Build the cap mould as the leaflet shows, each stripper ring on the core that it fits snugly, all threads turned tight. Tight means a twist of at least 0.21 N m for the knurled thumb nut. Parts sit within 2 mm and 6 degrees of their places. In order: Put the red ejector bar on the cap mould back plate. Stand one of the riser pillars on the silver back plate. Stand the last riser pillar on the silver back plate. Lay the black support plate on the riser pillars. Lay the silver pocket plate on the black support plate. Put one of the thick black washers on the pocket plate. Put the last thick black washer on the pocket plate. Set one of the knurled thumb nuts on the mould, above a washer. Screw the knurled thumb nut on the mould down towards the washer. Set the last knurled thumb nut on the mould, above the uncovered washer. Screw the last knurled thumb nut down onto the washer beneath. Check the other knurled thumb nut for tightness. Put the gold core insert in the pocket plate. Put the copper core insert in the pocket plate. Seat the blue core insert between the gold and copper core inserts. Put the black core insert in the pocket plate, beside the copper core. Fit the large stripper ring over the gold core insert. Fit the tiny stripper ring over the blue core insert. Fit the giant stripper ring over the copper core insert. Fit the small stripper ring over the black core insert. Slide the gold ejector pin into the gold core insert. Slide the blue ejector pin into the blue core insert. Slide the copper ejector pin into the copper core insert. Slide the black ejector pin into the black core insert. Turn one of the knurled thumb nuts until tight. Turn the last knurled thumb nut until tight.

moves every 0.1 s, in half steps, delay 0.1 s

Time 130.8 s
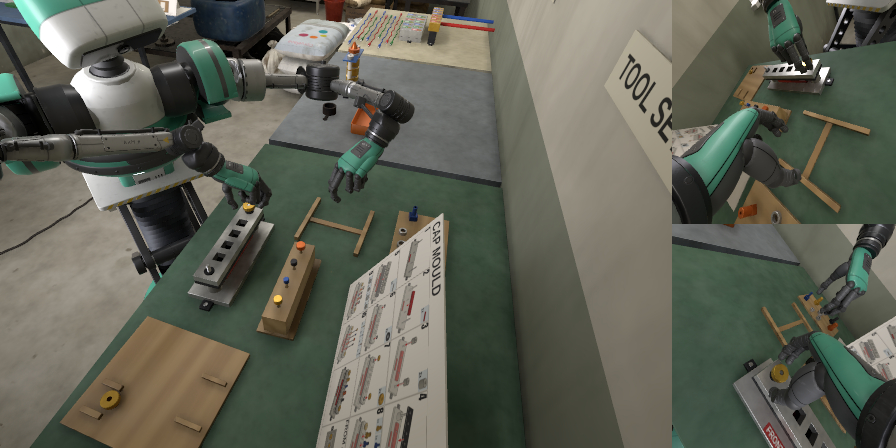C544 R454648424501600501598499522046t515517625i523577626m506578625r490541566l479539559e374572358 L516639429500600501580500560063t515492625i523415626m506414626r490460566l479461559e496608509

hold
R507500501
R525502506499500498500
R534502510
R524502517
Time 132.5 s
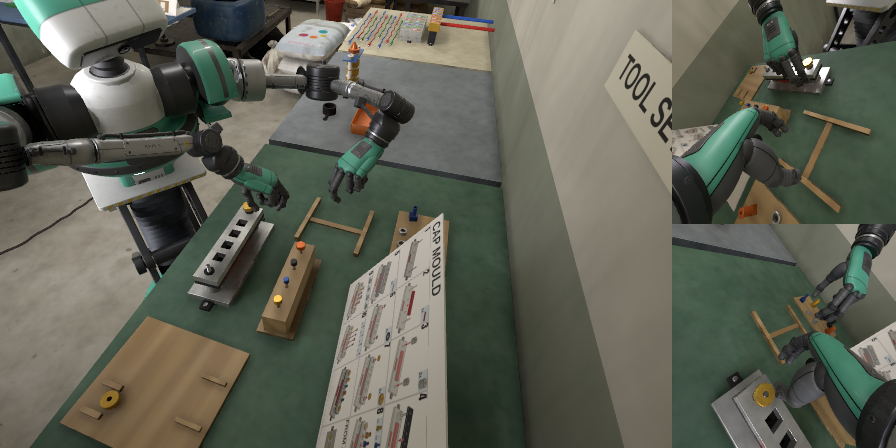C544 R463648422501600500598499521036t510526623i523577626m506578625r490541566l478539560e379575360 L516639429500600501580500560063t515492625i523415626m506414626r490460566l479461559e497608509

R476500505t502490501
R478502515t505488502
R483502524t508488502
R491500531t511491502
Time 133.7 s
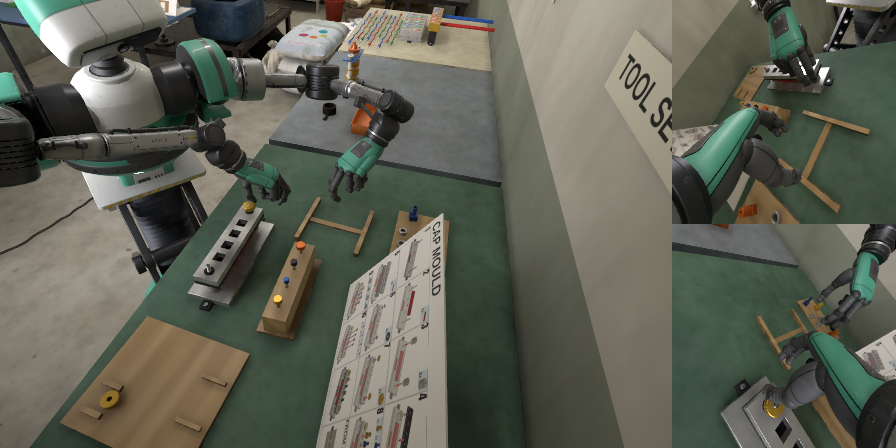C544 R465648427501600501598499521042t526520624i523577626m506578625r490541566l478539560e383575363 L516639429500600501580500560063t515492625i523415626m506414626r490460566l479461559e496607509

R495500471t491500500e484496490
R486502476t489495501e480496487
R476504483t487491501
R471504492t489486501
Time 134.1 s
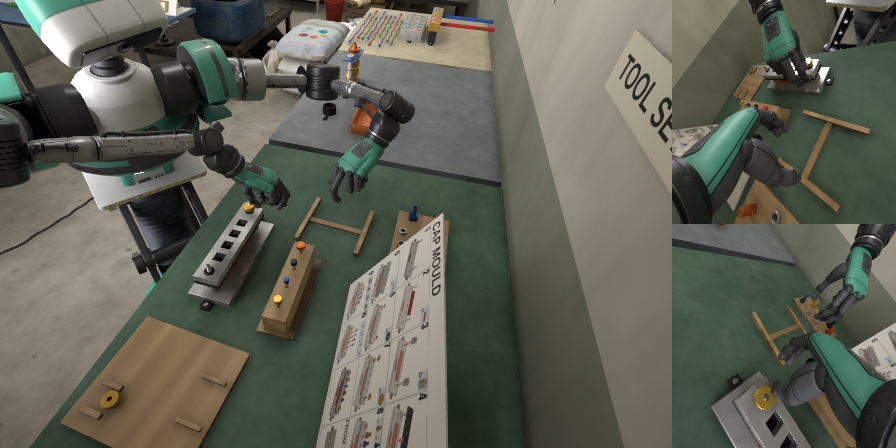C544 R464648422502600500598498521031t516531622i523577626m506578625r490541566l478539560e380574361 L516639429500600501580500560063t515492625i523415626m506414626r490460566l479461559e497607509

R470504503t492481502
R474502515t499481502
R482502522t504484501
R494500528t507491501
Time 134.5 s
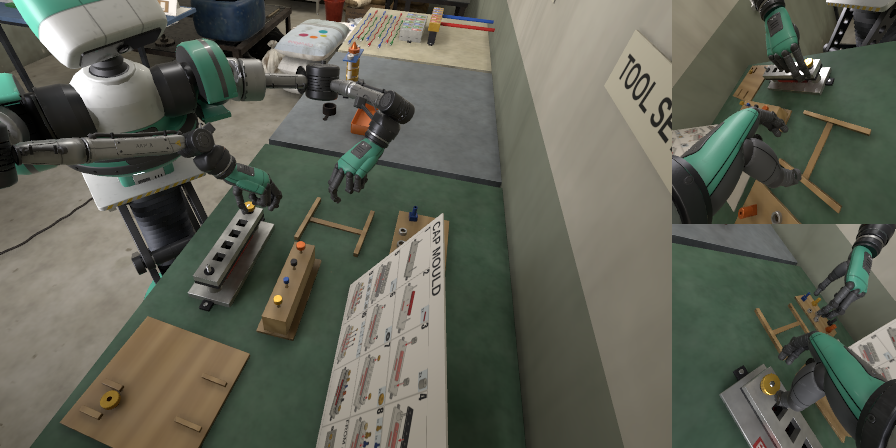C544 R459649424501600500598499521052t507510624i523577626m506578625r490541566l478539560e378574360 L515639429500600501580500560063t515492625i523415626m506414626r490460566l479461559e496607509

R502500528t508497500
R512500521t507503501
R520500513t507507500
R523498502t504510500
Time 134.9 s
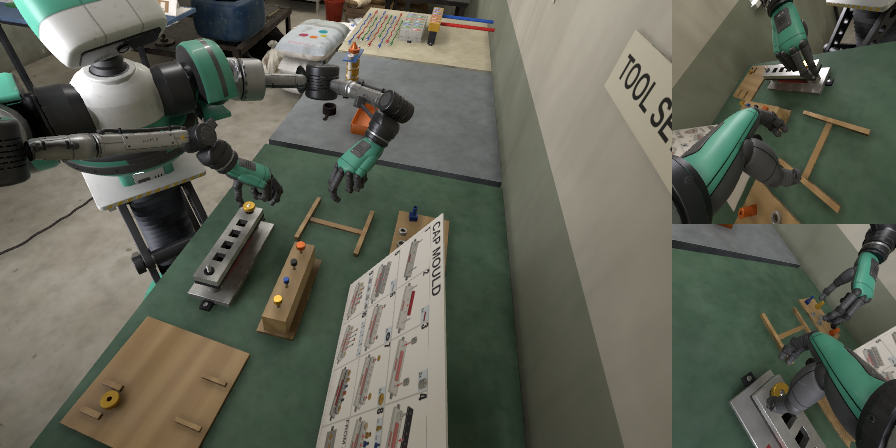C544 R461649428501600500598499521060t516502624i523577626m506578625r490541566l478539560e382574362 L515639429500600501580500560063t515492625i523415626m506414626r490460566l479461559e496607509

R524498495t502514500
R522500485t498516500e504500503
R517500476t494516500e497498499
R507500470t492513499e490498494
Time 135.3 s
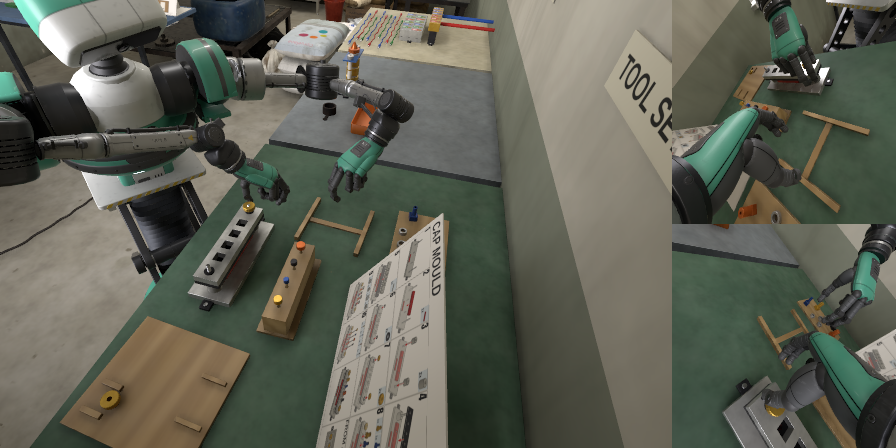C544 R464649428501600501598499521048t527514624i523577626m506578625r490541566l478539560e383575363 L516639429500600501580500560063t515492625i523415626m506414626r490460566l479461559e496607509

R499502467t490510499
R488502470t488501500
R478502482t487496501
R474502493t489490501
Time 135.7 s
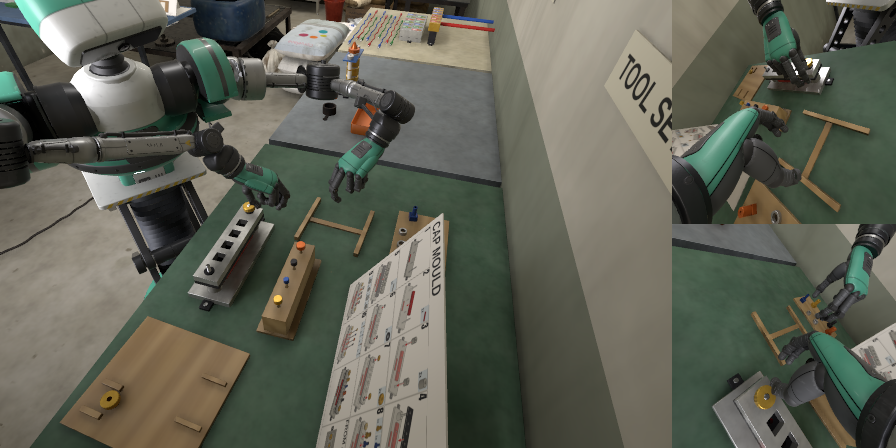C544 R464649422501600501598499521031t516531622i523577626m506578625r490541566l478539560e380574360 L516639429500600501580500560063t515492625i523415626m506414626r490460566l479461559e496607509

R472502502t492486502
R475502512t498483502
R474502515t502483502
R462500510t507486502
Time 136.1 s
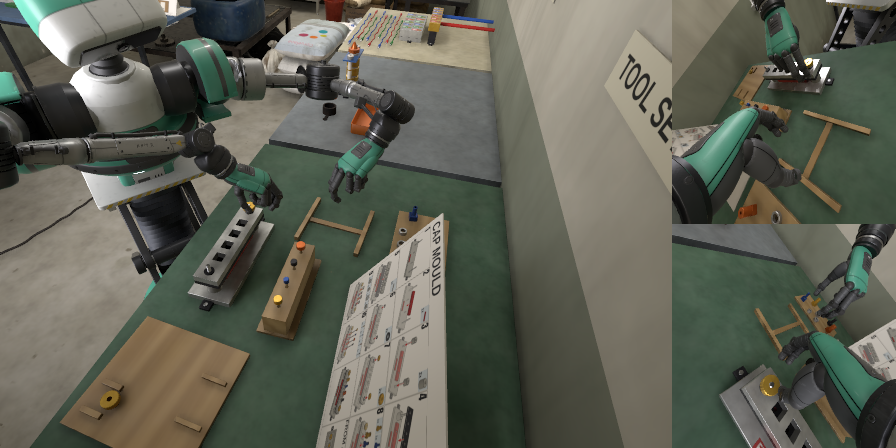C544 R459649423501600500598499521045t503517623i523577626m506578625r490541566l478539560e378574359 L516639429500600501580500560063t515492625i523415626m506414626r490460566l479461559e496607509

R462496503t510492501
R477498498t508501501
Rt505505500
Rt503506500
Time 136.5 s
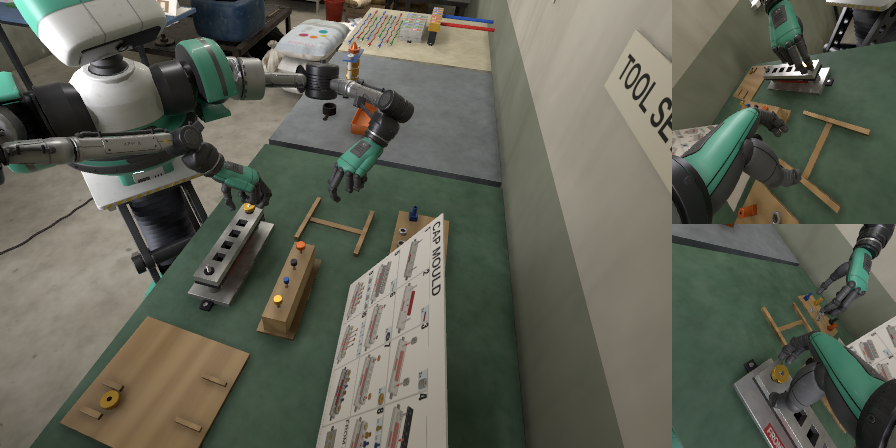C544 R453649424502600500598498522050t514512625i523577626m506578625r490541566l478539560e375574358 L515639429500600501580500560063t515492625i523415626m506414626r490460566l479461559e496607509

hold
R500498500
hold
R502500508e509494509
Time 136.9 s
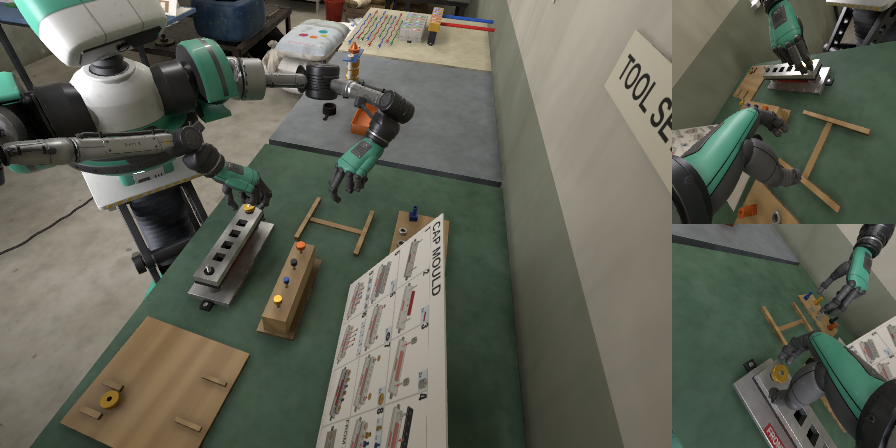C544 R454648424501600500598499522046t515516624i523577626m506578625r490541566l478539560e375574358 L516639429500600501580500560063t515492625i523415626m506414626r490460566l479461559e496607509

R510502529
R521502543
R534500541
R543500528
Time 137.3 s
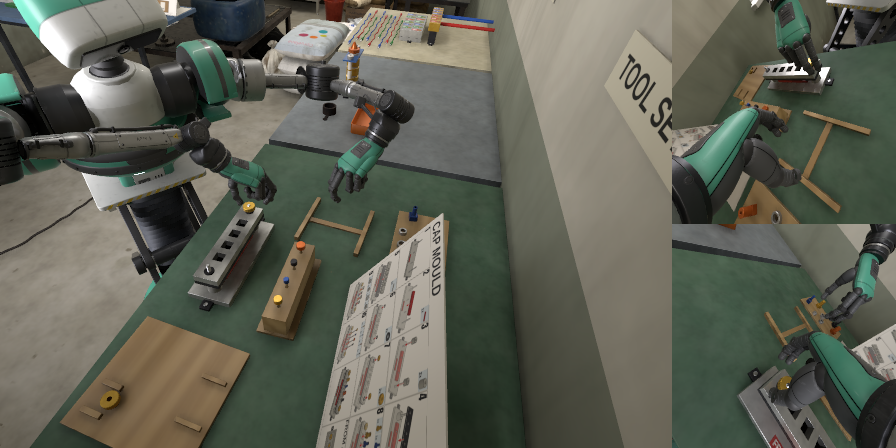C544 R458649431501600500598499521046t515516624i523577626m506578625r490541566l478539560e382574362 L516639429500600501580500560063t515492625i523415626m506414626r490460566l479461559e496608509

R548500508500500500500
R539500490e518504514
R511498477e493498495
R492498470e479496484
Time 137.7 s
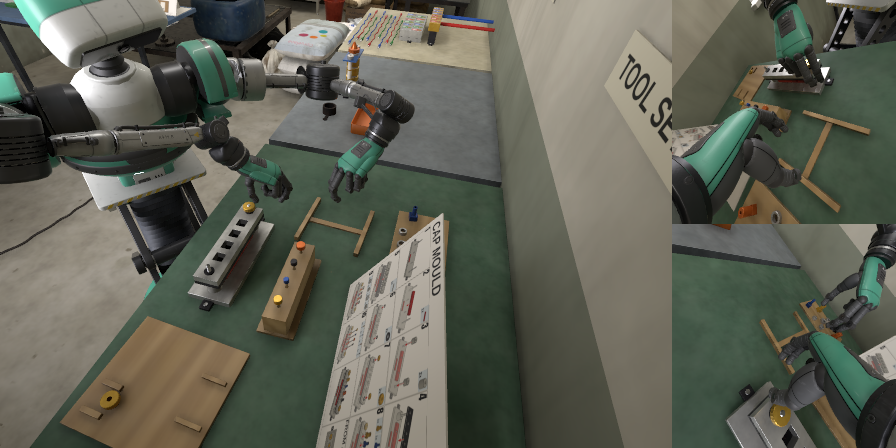C544 R465649430501600500598499522046t515516624i523577626m506578625r490541566l478539560e385575365 L516639429500600501580500560063t515492625i523415626m506414626r490460566l479461559e496607509

R496500473
R505502473t496497500
R502502472t492495500
R495502471t491493500
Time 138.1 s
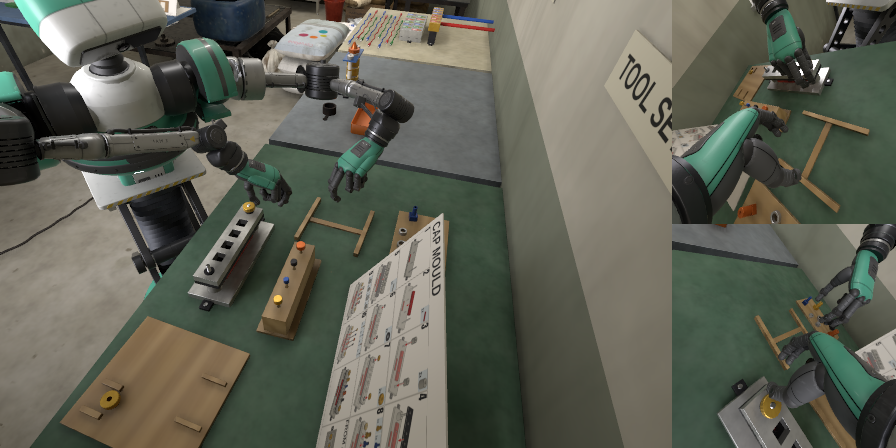C544 R466649426501600500598499521039t521523624i523577626m506578625r490541566l478539560e383575363 L516639429500600501580500560063t515492625i523415626m506414626r490460566l479461559e496607509

R483502475t490490501
R474502484t492487501
R471502496t496485501
R472502507t500486501
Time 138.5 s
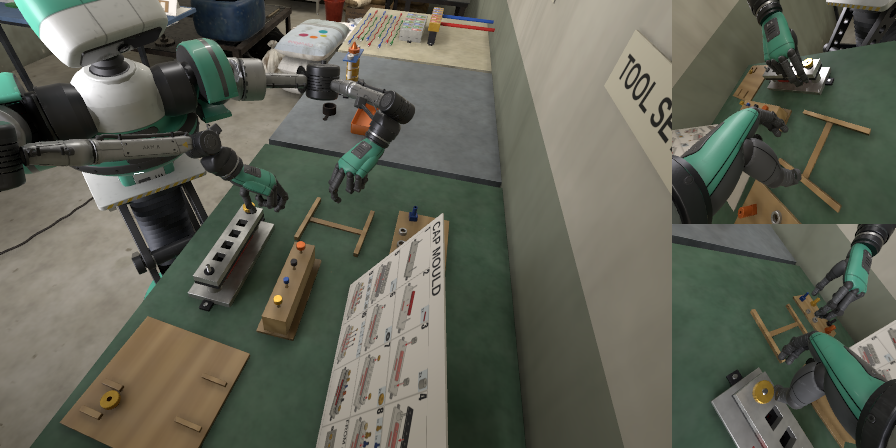C544 R462649422501600500598499521044t508518624i523577626m506578625r490541566l478539560e379575360 L516639429500600501580500560063t515492625i523415626m506414626r490460566l479461559e496607509

R478502515t503490501
R486500522t506495501
R496498524t506500500
R504498522t506503500e515494513
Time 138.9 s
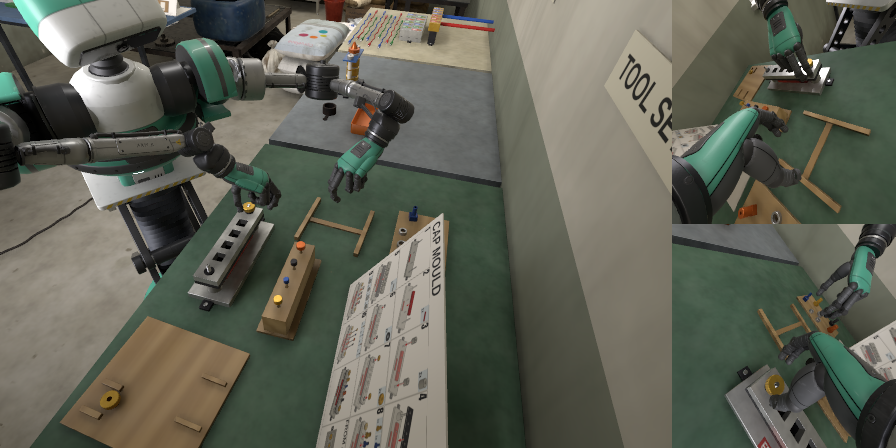C544 R459649425501600500598499522056t512506625i523577626m506578625r490541566l478539560e379575360 L516639429500600501580500560063t515492625i523415626m506414626r490460566l479461559e496607509

R513500518t505507500e520494517
R520500513t504510500
R525500506t503514500
R527498496t500516500
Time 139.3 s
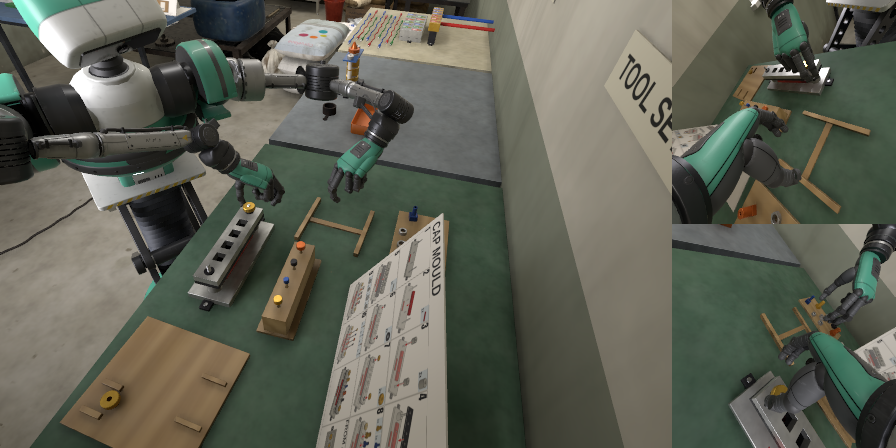C544 R462649429501600500598499521057t520505624i523577626m506578625r490541566l478539560e383574363 L515639429500600501580500560063t515492625i523415626m506414626r490460566l479461559e496608509

R523500484t497517499
R515500475t493513499
R507500470
R497500470t489503499
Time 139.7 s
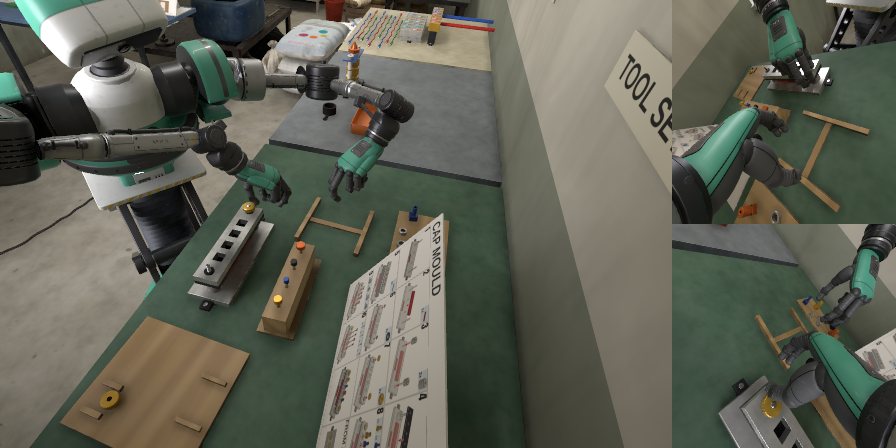C544 R465649426501600500598499521037t520525623i523577626m506578625r490541566l478539560e383575363 L516639429500600501580500560063t515492625i523415626m506414626r490460566l479461559e496608509

R486502476t491497500
R478502486t494494500
R476500496t497492501
R476500505t500489502
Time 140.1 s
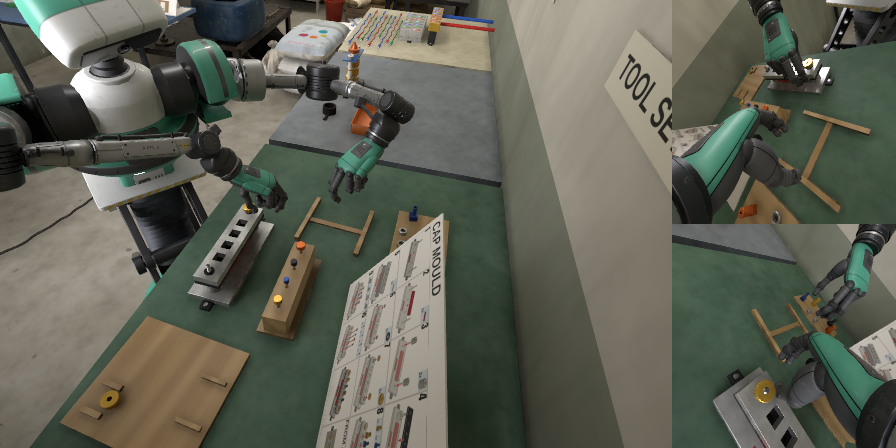C544 R462649422501600500598499521035t509527622i523577626m506578625r490541566l478539560e379575360 L516639429500600501580500560063t515492625i523415626m506414626r490460566l479461559e497608509

R478500515t503487502
R484502521t506489502
R492502529t510491501e512492512
R503500530t513497501
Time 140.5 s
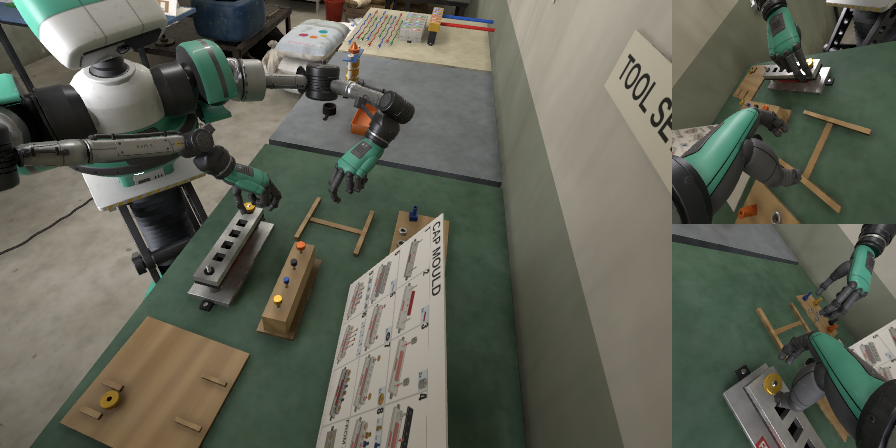C544 R459649424501600500598499522052t506510624i523577626m506578625r490541566l478539560e379574360 L515639428500600501580500560063t515492625i523415626m506414626r490460566l479461559e496608509

R513498527t513502501
R522498518t511508501
R527500505t506511500
R524500495t501513500
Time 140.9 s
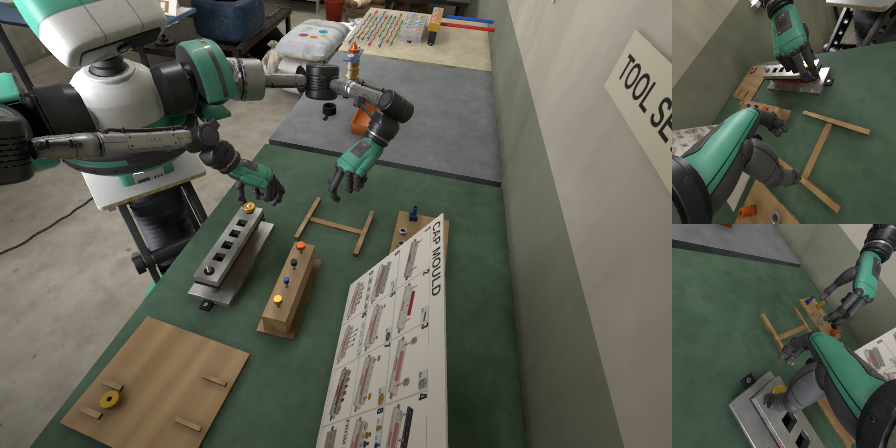C544 R462649429501600500598499522055t522507625i523577626m506578625r490541566l478539560e383574363 L515639429500600501580500560063t515492625i523415626m506414626r490460566l479461559e496608509

R522498485t498513499
R516498479t496511500
R507500474
R498500472t491503500
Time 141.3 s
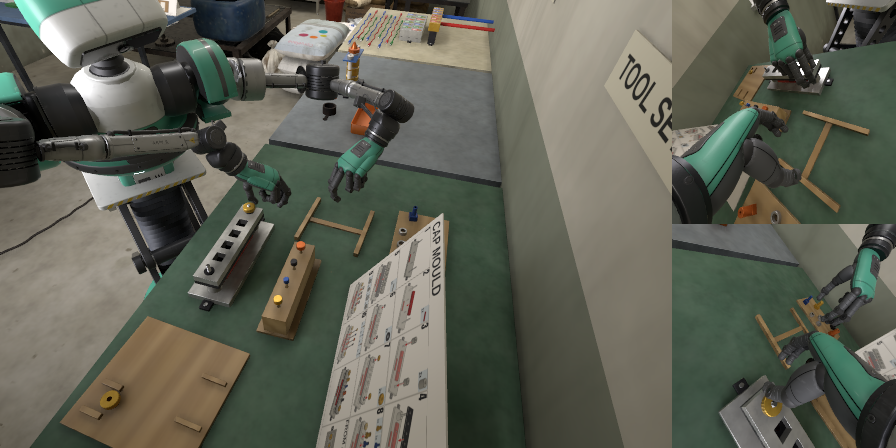C544 R465649426501600500598499521039t526523624i523577626m506578625r490541566l478539560e383575362 L516639429500600501580500560063t515492625i523415626m506414626r490460566l479461559e496607509

R488500475t489497500
R480502481t487493501
R474502493t487488501
R472502502t489482502
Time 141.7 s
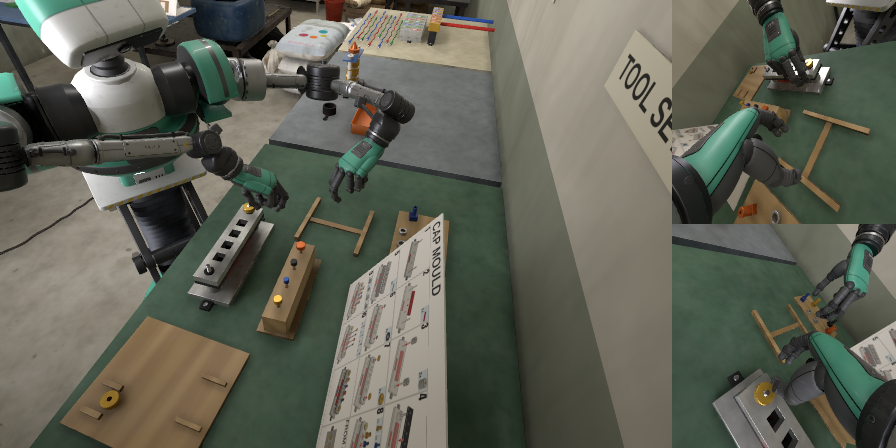C544 R463649423501600500598499521027t516535621i523577626m506578625r490541566l478539560e379575360 L516639429500600501580500560063t515492625i523415626m506414626r490460566l479461559e497608509

R473502509t491476502e494488501
R470500510t495470503e493490499
R455498504t498465504e480492490
R446498500t500459504e473494486
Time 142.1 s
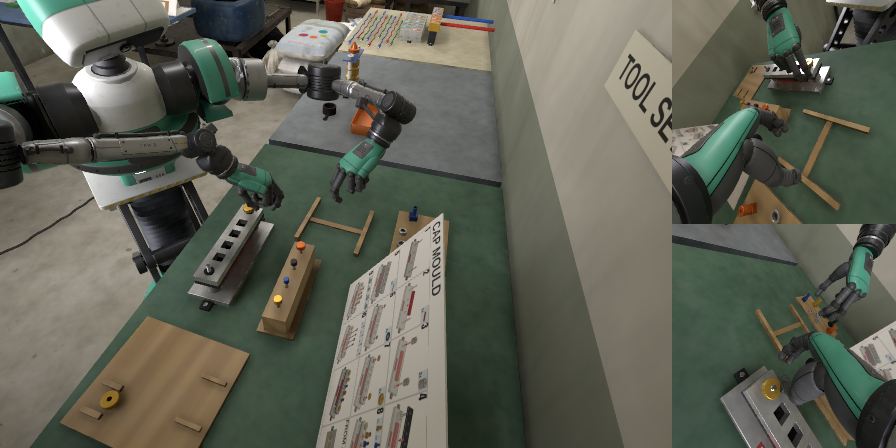C544 R460649423502600500598498521022t505540618i523577626m506578625r490541566l478539560e377574359 L517640429499600501580500560063t515492625i523415626m506414626r490460566l479461559e497607509

R454498502t506453504
Rt511467501
Rt507505501
Rt504518502
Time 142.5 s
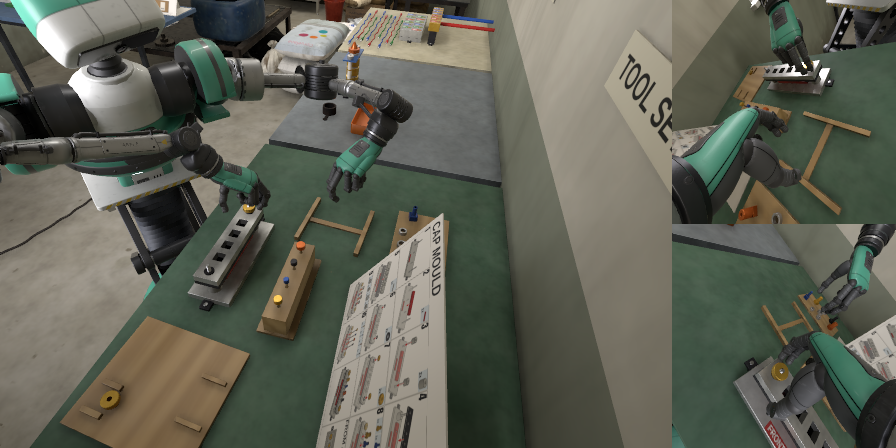C544 R453649423501600500598499521066t513496623i523577626m506578625r490541566l478539560e375573358 L515638429500600501580499560063t515492625i523415626m506414626r490460566l479461559e496608509

Rt502519501
Rt501511500
hold
R498492501
